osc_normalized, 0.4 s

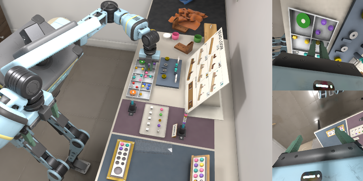R 326 -236 336, 0 0 -100, 0 100 0, 110. L 400 487 22, 0 0 -100, 97 24 0, 14. Base. Camera 790 -550 1031, -28 62 -73, 91 42 0

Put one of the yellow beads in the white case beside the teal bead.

[0.000, 0.000, 0.000, 0.000, 0.000, 0.000, -1.00, 0.003, -0.005, 0.176, 0.000, 0.000, 0.000, 0.82, 0.000, 0.000, 0.000]
